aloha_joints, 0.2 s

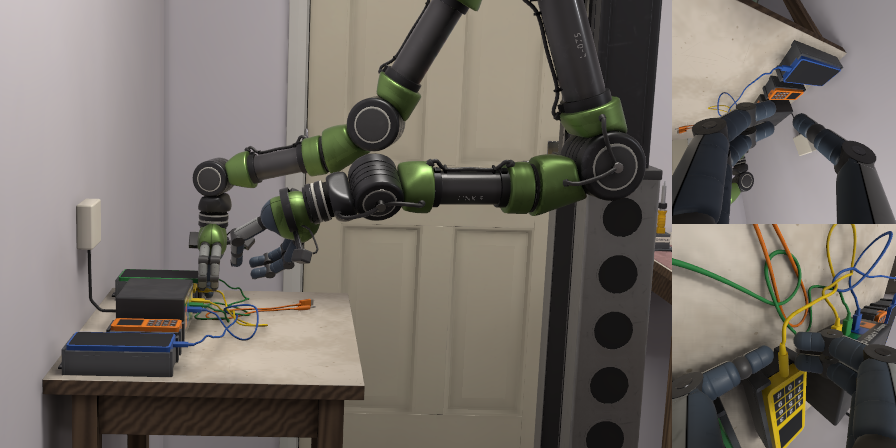R joints 13 21 54 0 -74 -105, 565 -247 854, 0 64 -77, -4 77 64, 18, tips 0 -18 130, 12 17 131, -12 17 131. L joints 8 -27 117 30 -20 -172, 467 181 1012, 57 -44 -70, 81 45 37, 17, tips 0 17 146, 12 -16 147, -12 -17 147. Torso joints 788. Base. Camera 394 1727 1347, -4 -98 -17, -100 3 3
[0.132, -0.478, 2.049, 0.532, -0.346, -3.005, 0.13, 0.000, 0.017, 0.146, 0.012, -0.016, 0.147, -0.012, -0.017, 0.147, 0.234, 0.371, 0.949, -0.001, -1.293, -1.831, 0.14, 0.000, -0.018, 0.130, 0.012, 0.017, 0.131, -0.012, 0.017, 0.131, 0.788, 0.000, 0.000, 0.000]

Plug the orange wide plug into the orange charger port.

[0.132, -0.478, 2.049, 0.532, -0.346, -3.005, 0.13, 0.000, 0.018, 0.145, 0.012, -0.017, 0.147, -0.012, -0.017, 0.147, 0.239, 0.366, 0.965, -0.001, -1.304, -1.836, 0.13, 0.000, -0.018, 0.130, 0.012, 0.016, 0.131, -0.012, 0.017, 0.131, 0.788, 0.000, 0.000, 0.000]
